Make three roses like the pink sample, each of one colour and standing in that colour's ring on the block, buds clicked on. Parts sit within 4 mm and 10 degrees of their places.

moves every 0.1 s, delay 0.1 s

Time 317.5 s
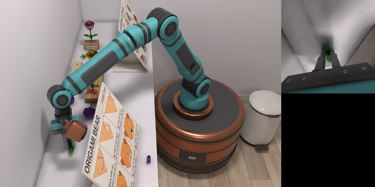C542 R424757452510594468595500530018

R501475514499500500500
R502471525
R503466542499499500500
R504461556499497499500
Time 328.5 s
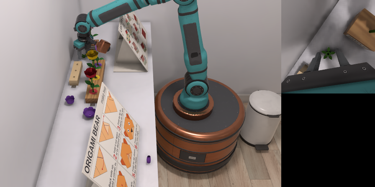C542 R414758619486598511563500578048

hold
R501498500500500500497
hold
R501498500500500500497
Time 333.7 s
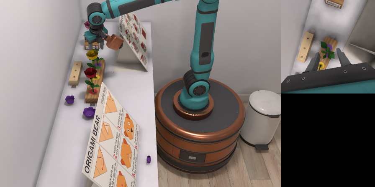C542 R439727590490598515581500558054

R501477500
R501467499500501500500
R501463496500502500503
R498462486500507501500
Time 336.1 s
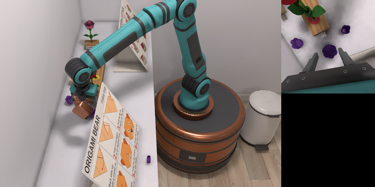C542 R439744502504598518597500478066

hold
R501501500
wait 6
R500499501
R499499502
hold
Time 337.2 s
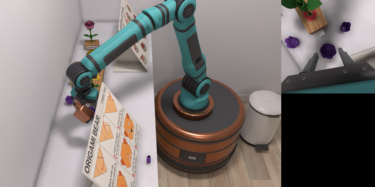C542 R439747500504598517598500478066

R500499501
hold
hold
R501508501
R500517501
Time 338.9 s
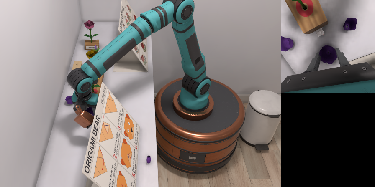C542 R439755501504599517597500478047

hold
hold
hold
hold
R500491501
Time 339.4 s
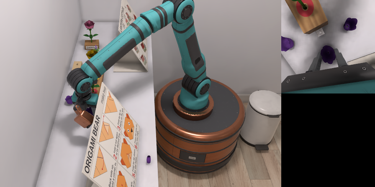C542 R439755501504599517597500478041

R499482502500499500500
R493471508
R487465515500498500500
R477458524499497500500
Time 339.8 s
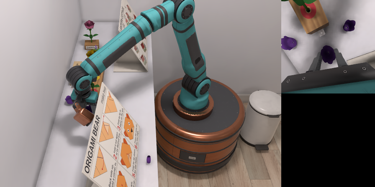C542 R438751501504598517598500478040

R470451531499496500500
R465445539499495500500
R464443544499495500500
R468442549500494501500
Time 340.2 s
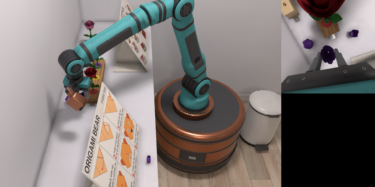C542 R429736510504599516598499482040

R474443553500494501500
R486445558501493501500
R496449564502493500500
R504455569502493500500
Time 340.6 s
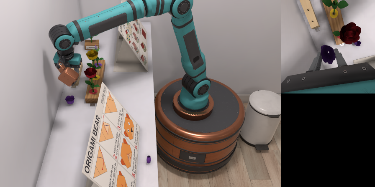C542 R419717527502599515599500489040

R508461572502493500500
R512468575502494500500
R515475576502494500500
R518487573502494500500
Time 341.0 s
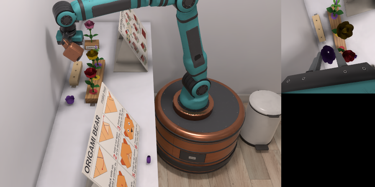C542 R421704551501599517600500498040

R522498568502494500500
R525510556501494500500
R528518543501495500500
R527521528500496500500
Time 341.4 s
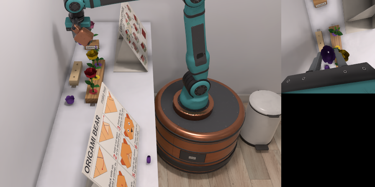C542 R427701574500598518600500505040

R525521516500497500500
R520516507499497500500
R515511502
R509506500
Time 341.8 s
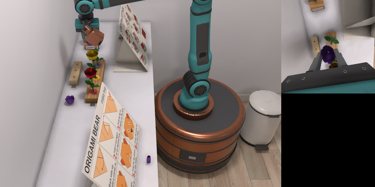C542 R435708581499598518600500509040

hold
hold
hold
hold
hold
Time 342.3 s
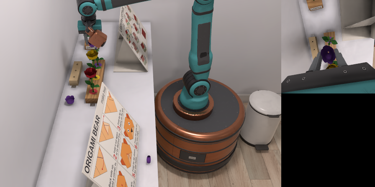C542 R437710581499599517600500510040

hold
hold
hold
R502499499
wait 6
R503499509
R505500518
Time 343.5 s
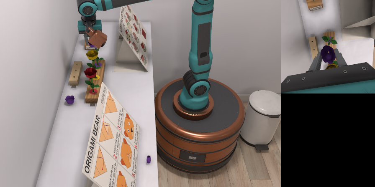C542 R437710581499599517600500510040

R507502526
R507505526
R506509519
R504512510
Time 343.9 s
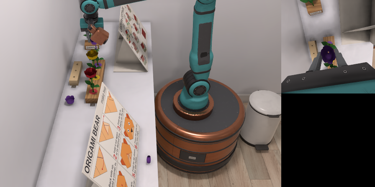C542 R439712589499599517599500510040

R502512503
R501512500
R501512497
R502512496
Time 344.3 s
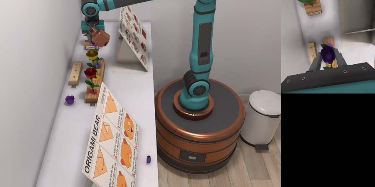C542 R439716590499599517599500510041

R502513495
R501512496
R501509497
hold
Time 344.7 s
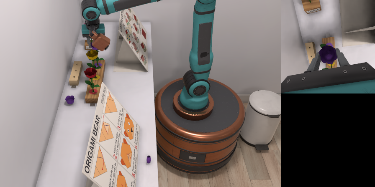C542 R439721589499598517600500510048

hold
hold
hold
hold
R501498500500500501514
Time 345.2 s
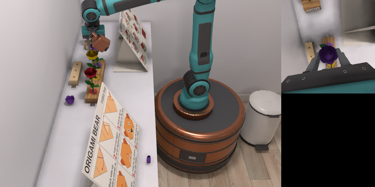C542 R439722589499599517600500510052

hold
hold
hold
R501494500
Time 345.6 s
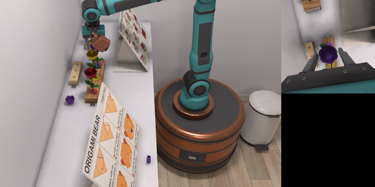C542 R439721589498598517600500510066

R501485500
R497477496500498500500
R490473489501494500500
R477473478502489500494
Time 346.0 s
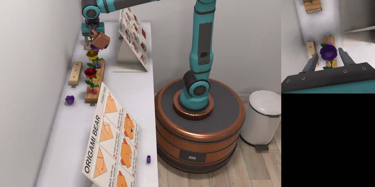C542 R439717588498599517599500511066

R464473466504484500500
R455475454504481501491
R452479444505481502500
R458487438504482502500
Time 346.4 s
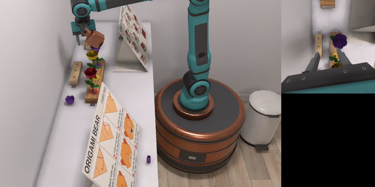C542 R427708577494598520596500528055

R470498435504484502500
R482512433504485502500
R491525430504486503500
R494535428504487503497
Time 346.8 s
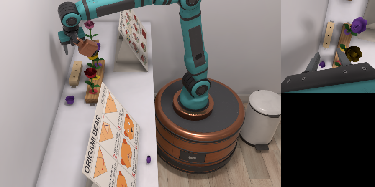C542 R416709555488596524589500546055

R494543428503487502497
R494549432502487502500
R493555439500486501500
R494557452499486500500
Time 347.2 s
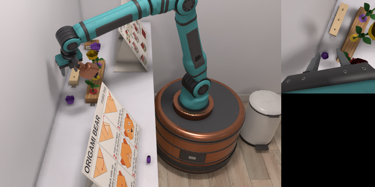C542 R414723532482595525581500559052

R495555470497486498500
R496548486497487497500
R497536498496489497500
R498523503497493498500
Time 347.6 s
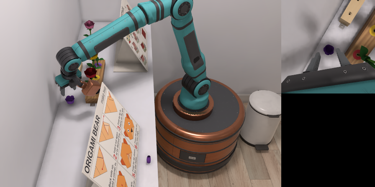C542 R412741521480596520571499571052

R499512504
R501504502
hold
hold
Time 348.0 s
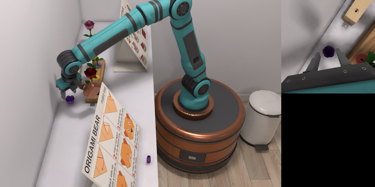C542 R412746522481597518568500574052

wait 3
R501508500
R501517500
R501522500
R501520500
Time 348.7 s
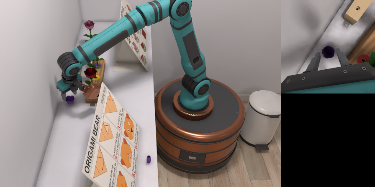C542 R412750522481597518568500574052

R501512500
hold
hold
R501499501
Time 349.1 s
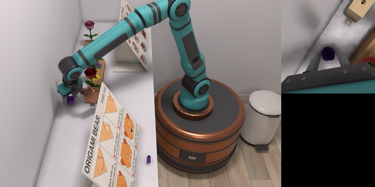C542 R412754522481597518568500574052

R501499501500500500478
hold
hold
hold
hold
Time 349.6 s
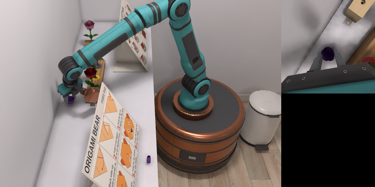C542 R412754522481597518568500574036

hold
hold
hold
R501488500
R501477500
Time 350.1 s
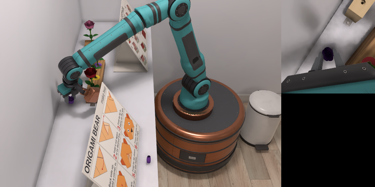C542 R412754522481597518568500574031

R501462498
R502453498
R502451497
R503454500500500501500
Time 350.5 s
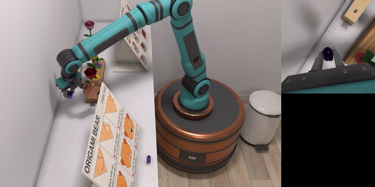C542 R412742521481597518568500574031

R504460512500501501500
R505464527
R506465546
R507464559
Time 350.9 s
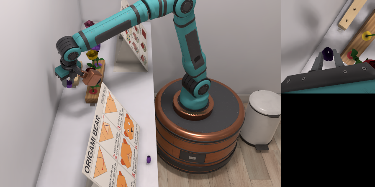C542 R413729526481596518568500573031

R508463569501501500500
R510464573
R513467576501501501500
R517471576501501501500
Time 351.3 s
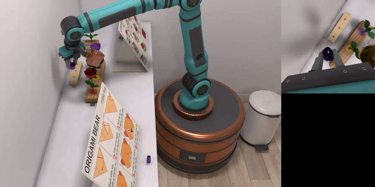C542 R415717548481596518568500573031

R523476573
R530481565502502501500
R537486551501504501500
R542489536501506500500
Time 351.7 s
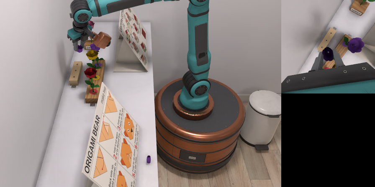C542 R423710572480596519569500572031

R542495522500506499500
R538499513499505498500
R529502507
R520502504499502499500
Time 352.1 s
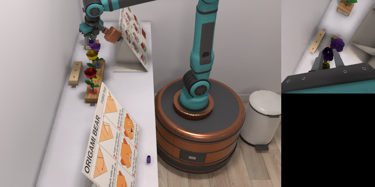C542 R436709580482596519574500568031

R512501502
hold
hold
R501499500
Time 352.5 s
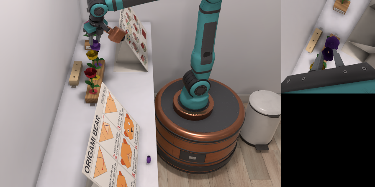C542 R439709581483597519574500567031

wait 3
R500500511
R500501521
R500506525
R500510521
